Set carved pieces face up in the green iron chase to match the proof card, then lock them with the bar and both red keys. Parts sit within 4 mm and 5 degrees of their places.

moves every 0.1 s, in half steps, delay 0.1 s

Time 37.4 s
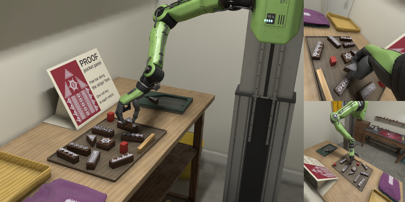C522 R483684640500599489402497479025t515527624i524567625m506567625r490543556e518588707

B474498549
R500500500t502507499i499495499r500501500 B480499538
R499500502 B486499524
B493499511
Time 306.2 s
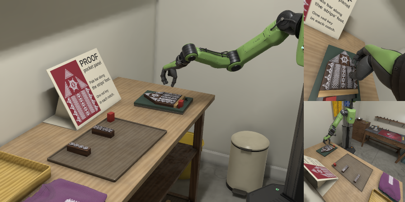C522 R526681753499600507428494569030t515525624i523570625m506569625r490540566e611653766

B549495450
R502498501 B537496464
B524497479
R504496498 B511497495
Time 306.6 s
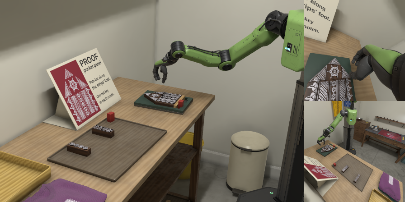C522 R517682767500600507438494578030t515525624i523570625m506569625r490540566e602653768

B511498509
B522498519
B537499530
R490506494501498498500 B549500540
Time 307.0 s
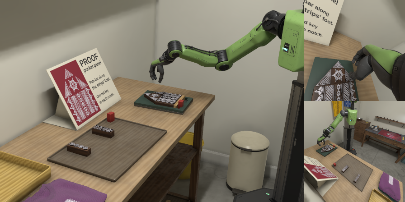C522 R511681761499600507437494577030t515525624i523570625m506569625r490540566e595653765

B558501548
R498500496 B563501550
R501498498 B563502551
B558502549
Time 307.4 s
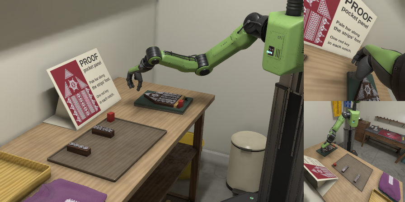C522 R482681729499600507427494569030t515525624i523570625m506569625r490540566e568653745

B552502545
B541501536
B528501525
B513500514
